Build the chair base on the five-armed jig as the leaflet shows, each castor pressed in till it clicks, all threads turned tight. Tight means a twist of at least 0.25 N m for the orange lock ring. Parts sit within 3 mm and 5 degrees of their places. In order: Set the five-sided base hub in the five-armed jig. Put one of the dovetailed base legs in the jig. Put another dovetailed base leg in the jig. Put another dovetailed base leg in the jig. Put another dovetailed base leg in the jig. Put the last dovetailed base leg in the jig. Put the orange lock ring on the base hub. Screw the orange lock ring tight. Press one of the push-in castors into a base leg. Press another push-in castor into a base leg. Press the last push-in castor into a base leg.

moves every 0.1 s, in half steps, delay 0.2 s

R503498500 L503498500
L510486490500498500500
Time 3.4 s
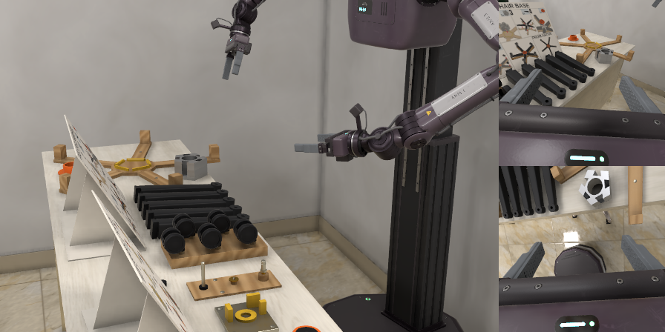C518 R486601809478590463471531591110e551482852 L539621686419515556557502582110e654560635

L521464474500494500500
L533444457500492500500
L544428446498490499500
L548420441500488500500
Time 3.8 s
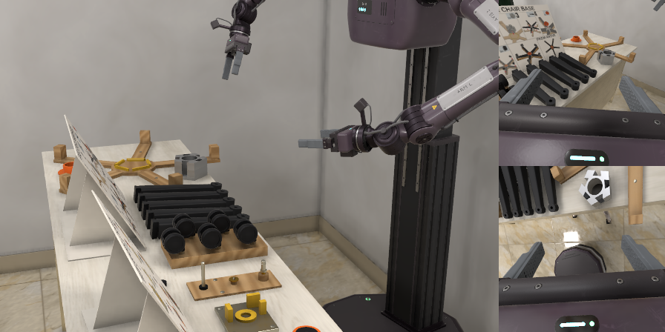C518 R485601809478590463471531591110e551482852 L542616682417515554555502584110e657556634

L546418440500486500500
L546418440500486500500
L546418440502488501500
L544420440500488503500
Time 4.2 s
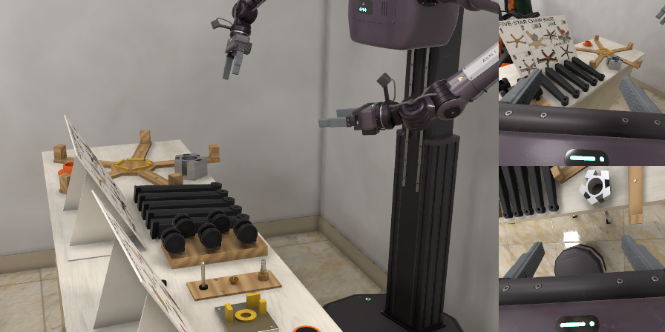C518 R486601809478590463471531591110e551482852 L552599668412517545546502589110e666534630

L543424444500488503500
L538436453502490504500
L528450463502492504500
L518468478500494503500
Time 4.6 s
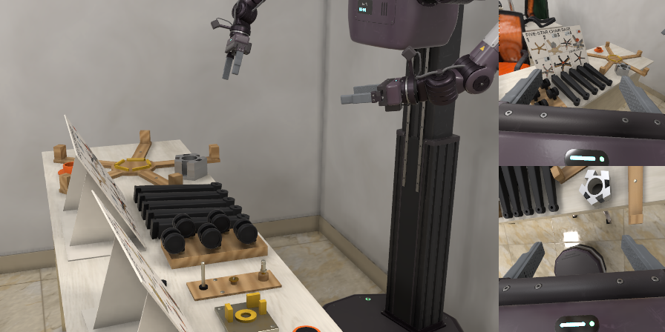C518 R486601809478590463471531591110e551482852 L561582656409516537538502592110e668509631

L509486492
hold
L501500498
hold
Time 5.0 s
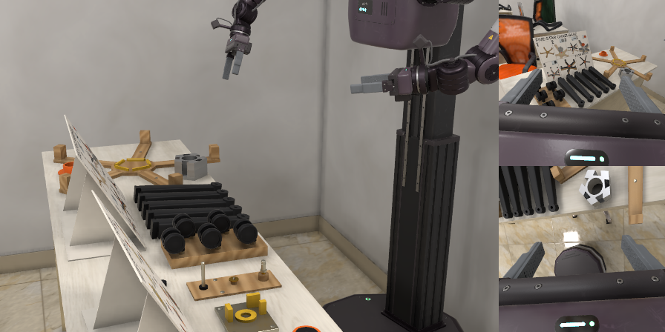C518 R486601809478590463471531591110e551482852 L564576652407515534535502594110e669500634

R502502501 L503504500
R502514501e500516500 L503514500e504516501
R503528500e500530500 L502526501e503530503
R503538500e500540500 L502538501e502540501
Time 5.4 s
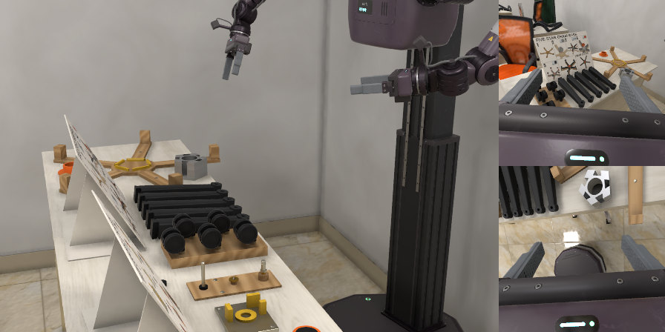C518 R485601809478590463471531591110e551482852 L564577652407515534535502594110e669500633

R502546501e496546502 L503548500e500548497
R502550501e493548502 L503552500e500552497
R502544501e497544500 L502544501e501546498
R503542500e499542502 L503542503e500542500
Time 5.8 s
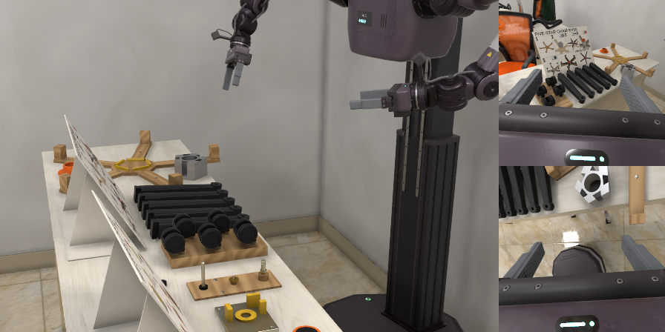C518 R486611809478590463471531591110e550490852 L564587652407515534535502594110e669509633

R503536500e500540500 L503536503e500538500
R502534501e500538500 L502534501e500538500
R502536501e500538500 L502536501e500538500
R503538500e500540500 L503540500e500540500
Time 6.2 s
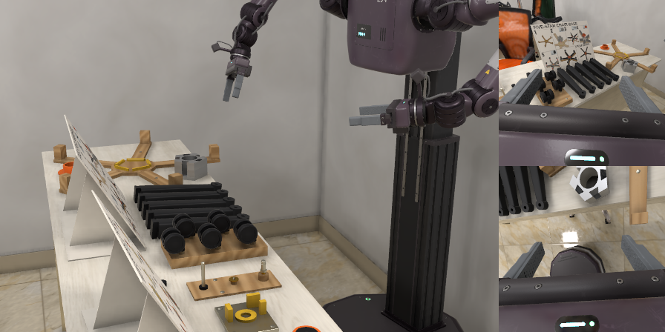C518 R486621809478590463471531591110e550500852 L564596652407515534535502594110e669519633

R503540500e500542500 L503540500e500542500
R502540501e500542500 L502540501e500540500
R502536501e501540498 L502536501e502538501
R502526501e507532498 L502526501e502528504
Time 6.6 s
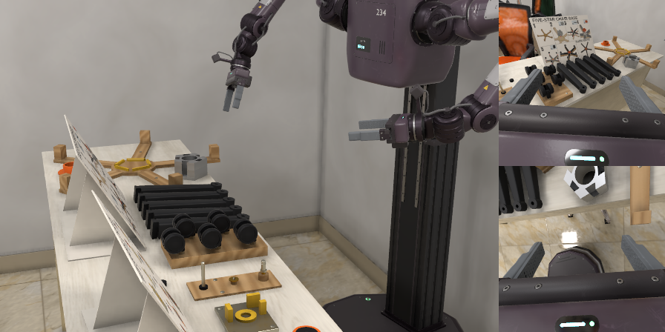C518 R486630809478590463471531591110e550509852 L564605652407515534535502594110e669528633

R502512501e504518498 L503512500
hold
hold
R503502500 L502502501
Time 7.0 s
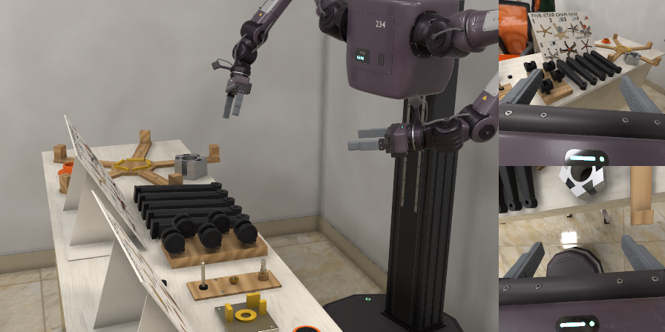C518 R486634809478590463471531591110e551515852 L564610652407515534535502594110e669534634

hold
hold
hold
R503500500500502500500
R503502497498504499500
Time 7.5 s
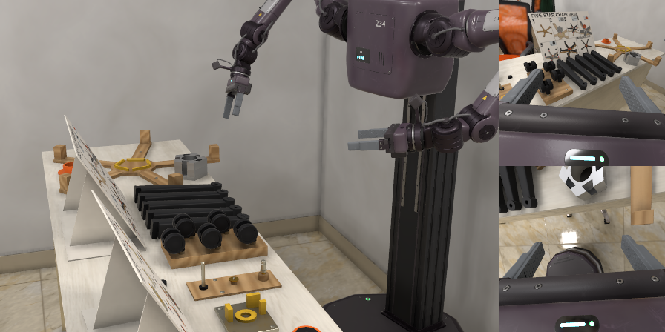C518 R486635809478590463471531591110e551515852 L564610652407515534535502594110e669534634

R504502493497504497500e502516510
R503504490495506496500e506522515
R503506487493510496500e504524514
R504508483492510494500e503528515
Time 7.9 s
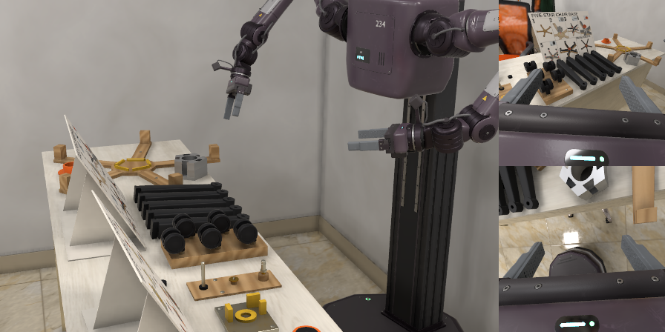C518 R486635808478590462474532591110e551517853 L564610652407515534535502594110e669534634

R505508478491510492500e502534517
R503508471489512491500e500538518
R505510465490514490500e498542519
R506510461489512488500e496546517
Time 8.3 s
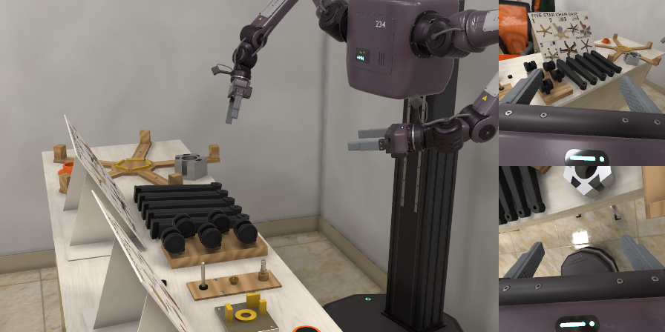C518 R486637804479588457483540590110e552523856 L564610652407515534535502594110e669534634

R505506455489510488500e493548515
R506506448489510488500e488550511
R506504443489510486500e482552509
R505500440490508484500e478554505
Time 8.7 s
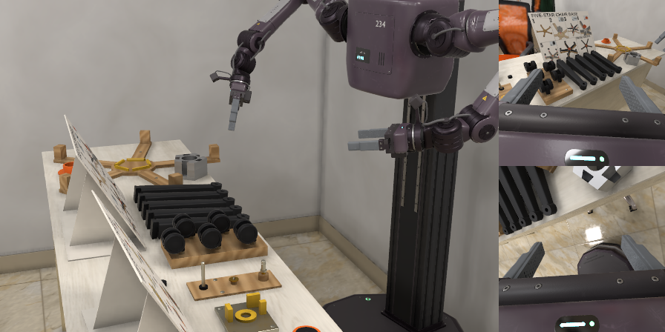C518 R487639794483586452496548588110e551533860 L564610652407515534535502594110e669534634

R505496437491506485500e473554499
R506492435493504487500e471546497
R505488434496502486500e462542492
R505484437499502489500e460542486
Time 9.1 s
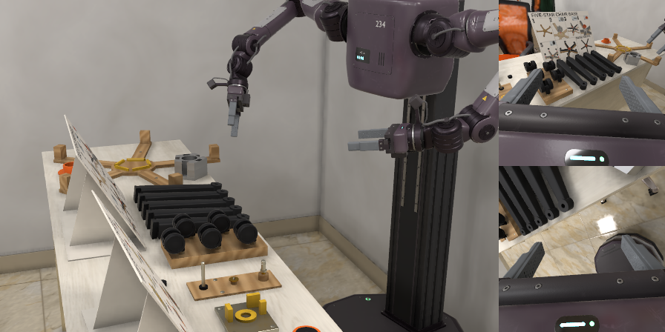C518 R488639778491584446507555583110e545547861 L564610652407515534535502594110e669534634

R502480440500500490500e457534483
R503474443503500490500e452522476
R502472450506500492500e450514472
R500470456508498496500e453510472
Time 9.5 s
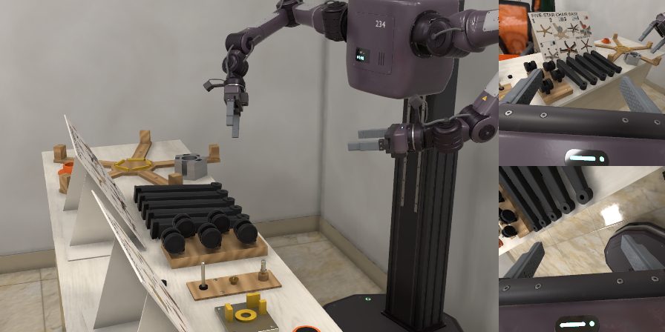C518 R488635766497584446512554583110e539553858 L564610652407515534535502594110e669534634

R496466463511498499500e453504469
R493464471513500500500e454496468
R489460478514502501500e457484467 Le498502499
R487460484515502504500e463480470
